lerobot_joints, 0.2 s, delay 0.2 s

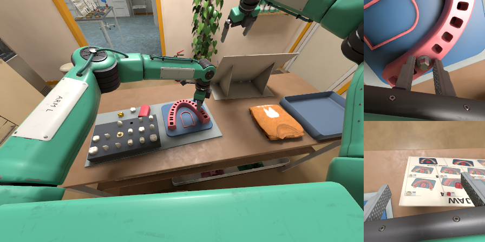R joints 116 31 -108 59 -82 76 11, 821 -308 341, 42 -4 -91, 23 -96 15, 110. L joints 97 -3 -106 71 103 -76 137, 602 -132 79, 0 -1 -100, 91 -41 1, 29. Torso joints 525. Base. Camera 132 -6 549, 62 -4 -78, -6 -100 0
{"right_j1.pos": 116.0, "right_j2.pos": 31.0, "right_j3.pos": -108.0, "right_j4.pos": 58.8, "right_j5.pos": -82.3, "right_j6.pos": 76.4, "right_j7.pos": 11.4, "right_grip.pos": 100, "left_j1.pos": 97.5, "left_j2.pos": -3.2, "left_j3.pos": -106.4, "left_j4.pos": 71.2, "left_j5.pos": 102.6, "left_j6.pos": -76.1, "left_j7.pos": 137.4, "left_grip.pos": 26, "t1.pos": 525.0, "forward.pos": 0.0, "left.pos": 0.0, "turn_left.pos": 0.0}

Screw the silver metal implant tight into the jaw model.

{"right_j1.pos": 116.0, "right_j2.pos": 31.0, "right_j3.pos": -108.0, "right_j4.pos": 58.8, "right_j5.pos": -82.3, "right_j6.pos": 76.4, "right_j7.pos": 11.4, "right_grip.pos": 100, "left_j1.pos": 97.6, "left_j2.pos": -3.3, "left_j3.pos": -106.5, "left_j4.pos": 71.2, "left_j5.pos": 102.6, "left_j6.pos": -76.3, "left_j7.pos": 137.6, "left_grip.pos": 0, "t1.pos": 525.0, "forward.pos": 0.0, "left.pos": 0.0, "turn_left.pos": 0.0}
